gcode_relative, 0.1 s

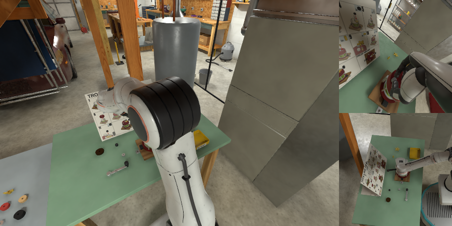R 579 -104 137, 2 -4 -100, 4 -100 4, 1, tips 23 49 155, 26 81 156, 9 62 96, -14 59 85, -31 58 77. Base. Camera 12 109 722, 64 -43 -63, -56 -83 0

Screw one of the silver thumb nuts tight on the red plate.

G91 G1 X0.0 Y1.0 Z0.3 A0.6 B0.1 C-11.5 S0.0
M100 (thumb) 0.1 1.1 0.0
M100 (index) -0.2 -1.3 -0.1
